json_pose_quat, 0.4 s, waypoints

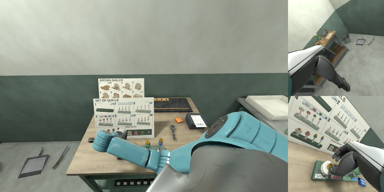R 425 -216 943, 0 0 -100, 35 -94 0, 29, tips 14 25 124, 24 68 125, 6 68 125. L 330 462 1231, 1 0 -100, -87 -50 -1, 96, tips 15 12 123, 21 -106 124, 4 -106 125. Base. Head -46 36. Camera 87 -62 1542, 56 -58 -59, -72 -70 0
{"right": {"position": [0.425, -0.216, 0.943], "rotation": [0.002, 0.984, 0.178, 0.000], "gripper": 0.029, "thumb": [0.014, 0.025, 0.124], "index": [0.024, 0.068, 0.125], "middle": [0.006, 0.068, 0.125]}, "left": {"position": [0.330, 0.462, 1.231], "rotation": [0.003, -0.865, 0.502, -0.004], "gripper": 0.096, "thumb": [0.015, 0.012, 0.123], "index": [0.021, -0.106, 0.124], "middle": [0.004, -0.106, 0.125]}, "base": [0.000, 0.000, 0.000], "head": [-0.799, 0.635]}

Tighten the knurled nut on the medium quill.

{"right": {"position": [0.452, -0.223, 0.953], "rotation": [0.000, 0.902, 0.431, 0.004], "gripper": 0.028, "thumb": [0.015, 0.025, 0.124]}, "left": {"position": [0.329, 0.461, 1.231]}, "head": [-0.796, 0.635]}
